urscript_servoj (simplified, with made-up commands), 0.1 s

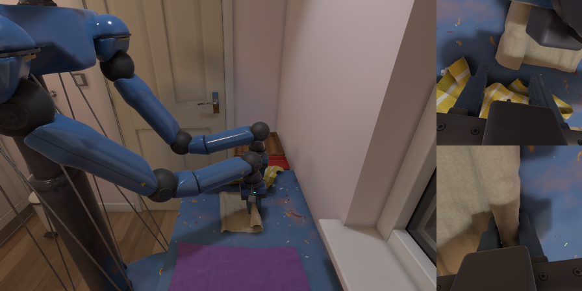R joints -31 33 58 -2 -88 -64, 566 64 836, 6 1 -100, 99 9 7, 26. L joints -4 27 80 1 -113 -81, 567 176 900, -10 -1 -99, -99 -8 10, 57. Torso joints 708. Base. Camera 494 -612 1504, -7 87 -48, 100 6 -5
right: servoj([-0.5335, 0.5780, 1.0154, -0.0282, -1.5349, -1.1251])
right: rq_move(184)
left: servoj([-0.0731, 0.4680, 1.3980, 0.0191, -1.9677, -1.4081])
left: rq_move(102)
set_torso([0.708])
set_base([0.000, 0.000, 0.0000])

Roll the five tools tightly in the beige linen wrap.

right: servoj([-0.5456, 0.5230, 1.1033, -0.0576, -1.5038, -1.1128])
right: rq_move(188)
